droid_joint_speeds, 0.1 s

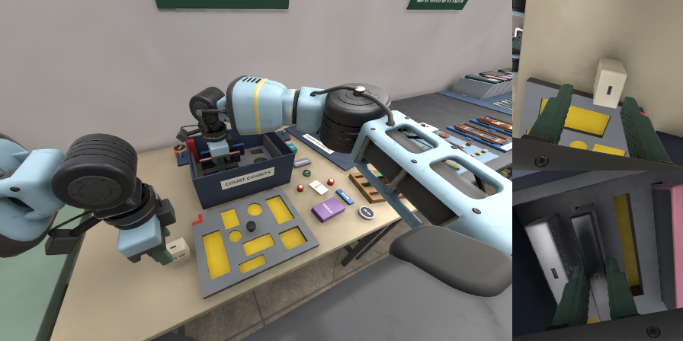R joints 125 14 -101 64 -79 84 -39, 617 -88 929, 0 0 -100, 100 -2 0, 18. L joints 126 29 -92 118 97 -89 2, 407 81 954, 0 0 -100, 100 6 0, 49. Torso joints 395. Base. Head -23 43. Camera 195 -32 1304, 67 -29 -68, -39 -92 0

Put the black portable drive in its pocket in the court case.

[-0.03, -0.01, -0.01, -0.02, -0.01, -0.02, 0.00, 0.75, -0.04, -0.03, -0.01, -0.16, -0.04, 0.01, -0.08, 0.56, 0.004, 0.000, 0.000, 0.00, 0.00, 0.00]
